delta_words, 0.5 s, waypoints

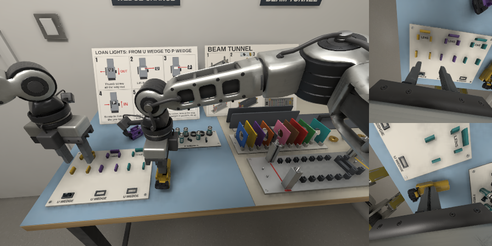R -60 352 273, 0 100 -3, 2 3 100, 4. L -277 318 276, 0 100 0, 100 0 -1, 46. Base. Camera 396, 0 59 80, 100 0 0

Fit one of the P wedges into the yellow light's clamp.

R down 1 away 1 tipnear 1 close 4 B500500500
